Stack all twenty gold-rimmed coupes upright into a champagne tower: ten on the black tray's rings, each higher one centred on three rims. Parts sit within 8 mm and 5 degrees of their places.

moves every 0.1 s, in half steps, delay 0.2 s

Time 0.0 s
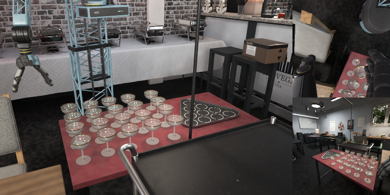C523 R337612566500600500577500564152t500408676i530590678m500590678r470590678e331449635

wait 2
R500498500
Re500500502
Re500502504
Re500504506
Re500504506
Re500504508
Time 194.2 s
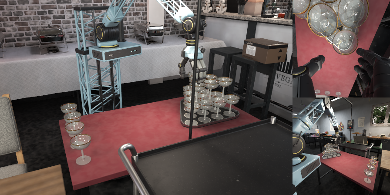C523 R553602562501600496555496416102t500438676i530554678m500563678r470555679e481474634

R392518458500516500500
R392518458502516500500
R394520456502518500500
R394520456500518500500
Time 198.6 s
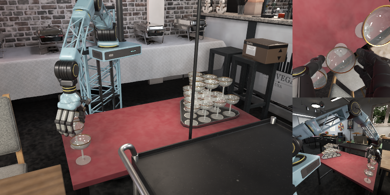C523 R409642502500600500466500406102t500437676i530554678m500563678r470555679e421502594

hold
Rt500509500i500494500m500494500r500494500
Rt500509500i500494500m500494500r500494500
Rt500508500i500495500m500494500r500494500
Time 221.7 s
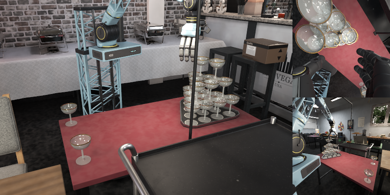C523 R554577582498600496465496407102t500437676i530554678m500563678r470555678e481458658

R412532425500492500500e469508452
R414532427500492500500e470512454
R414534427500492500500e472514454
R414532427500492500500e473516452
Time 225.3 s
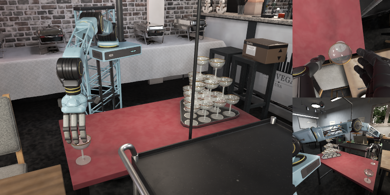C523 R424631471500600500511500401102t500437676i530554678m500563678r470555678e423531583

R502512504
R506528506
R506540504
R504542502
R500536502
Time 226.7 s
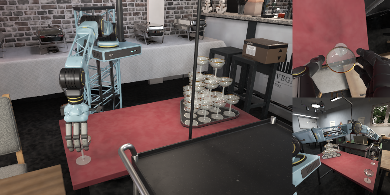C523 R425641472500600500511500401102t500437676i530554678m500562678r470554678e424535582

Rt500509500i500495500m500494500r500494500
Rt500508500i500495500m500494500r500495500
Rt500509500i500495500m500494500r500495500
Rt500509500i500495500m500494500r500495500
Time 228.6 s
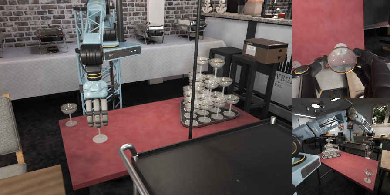C523 R445620486500600499519499402080t500450676i530544679m500554678r470544679e434505593

R591464563502490500500
R589464563502490500500
R591462563500490500500
R591464561500492500500
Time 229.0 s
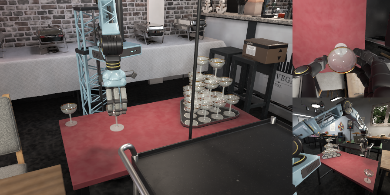C523 R463613499500600500526500403080t500450676i530544679m500554678r470544679e442492601

R591464563502492500500
R589464563502490500500
R589464563502490500500
R589464563500490500500
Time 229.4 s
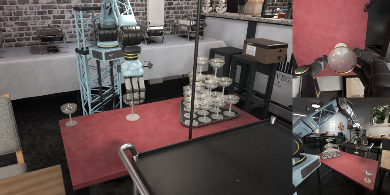C523 R482606512500600500532500405080t500450676i530544679m500554678r470544679e450483610

R591464563502490500500
R591464561502490498500
R589464563502490498500
R589464563500490500500
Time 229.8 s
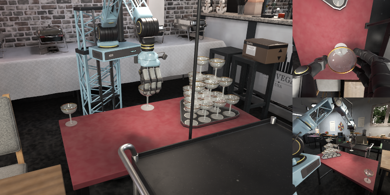C523 R500599525500600500538500408080t500450676i530544679m500554678r470544679e457476618

R591464563500490500500
R591464563500490500500
R589466563502492500500
R589464563500490500500
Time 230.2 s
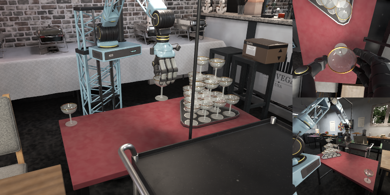C523 R518591537500600500545500411080t500450676i530544679m500554678r470544679e464471626

R591464563500490500500e527490527
R591464563500490500500
R589464561502492500500
R589464561502490500500
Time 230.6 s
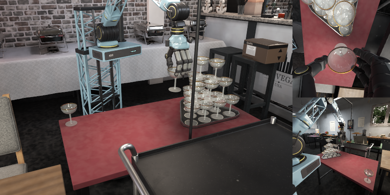C523 R536584550500600500551500414080t500450676i530544679m500554678r470544679e470468633

R591464563500490500500
R589466561500490498500
R585472561500490498500
R577480554500490500500
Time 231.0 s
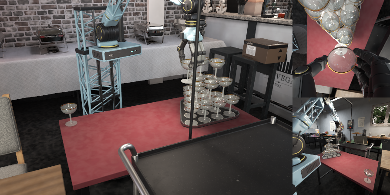C523 R555577563500600500556500417080t500450676i530544679m500554678r470544679e477468638

R564496546
R548510535
R527520519
R514520509
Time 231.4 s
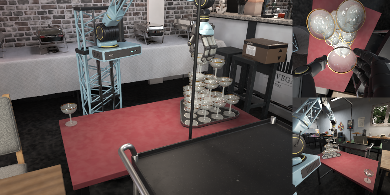C523 R570573574500600500561500421080t500450676i530544679m500554678r470545679e484469642

R504516502
R500512500
hold
hold
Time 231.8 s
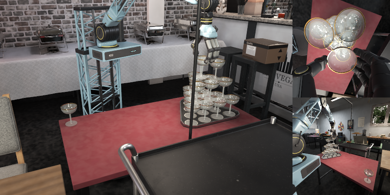C523 R574577577500600500561500421080t500450676i530544679m500554678r470545679e487471643

hold
R500502502498498498500
R500508506494498496500
R501514510
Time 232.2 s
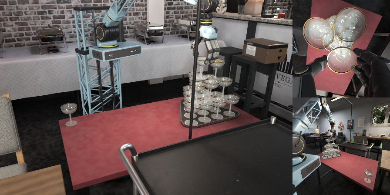C523 R574578577500600500561500421080t500450676i530544679m500554678r470545679e487471642

R503516512494500498500
R504520508
R502520506
R500516504
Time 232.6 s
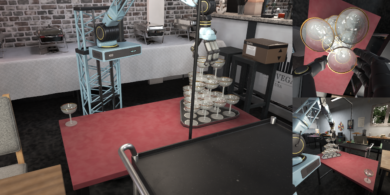C523 R575582578502600496562496422080t500450676i530544679m500554678r470544679e486470644

R500510502
R500504502
R500504500
hold
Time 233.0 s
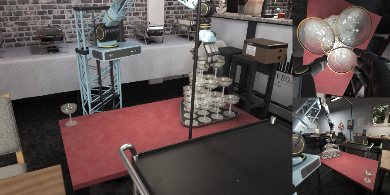C523 R575584579502600496562495422080t500450676i530544679m500554678r470545679e487470644

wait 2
Rt500492500i500506500m500506500r500506500
hold
Rt500492500m500506500r500506500
Rt500492499i500506500m500506499r500506500
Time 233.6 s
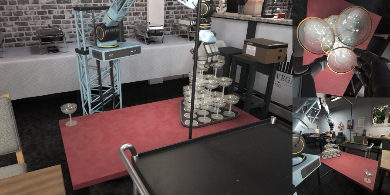C523 R575584579502600496562495422081t500450676i530545679m500555678r470545679e487470644

R500500500t500493500i500505500m500504500
Rt500495500
hold
hold
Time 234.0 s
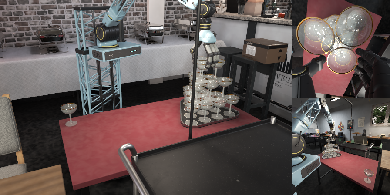C523 R575585579502600496562496422098t500440675i530552679m500562678r470553679e487470644

Rr500501499
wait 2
R500486500
R498472500
R492450500
R478442499
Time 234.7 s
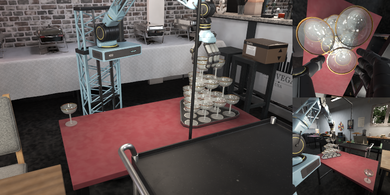C523 R575584579502600496562496422102t500438676i530554679m500563678r470554678e487470644

R448452495
R420472492502502500500
R396496488
R388512488
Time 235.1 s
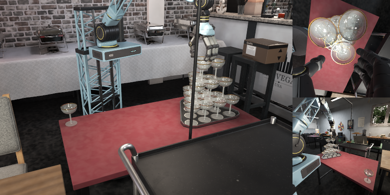C523 R571574579502600496562495422102t500438676i530554679m500563678r470554678e482465647

R384526488
R384530488
R384532488502500502500
R386532488
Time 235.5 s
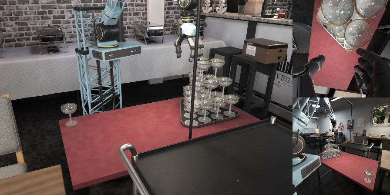C523 R549576576503600496561495421102t500438676i530554679m500563678r470554678e469457649

R388532488
R386534488
R386532488
R386534488502500502500
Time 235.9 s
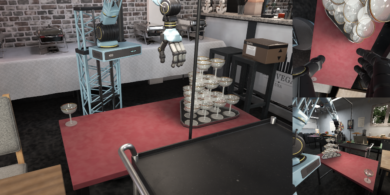C523 R526582574502600497561496421102t500438676i530554679m500563678r470554678e459453650

R386532488e454492492
R386532488
R384532488
R386534488
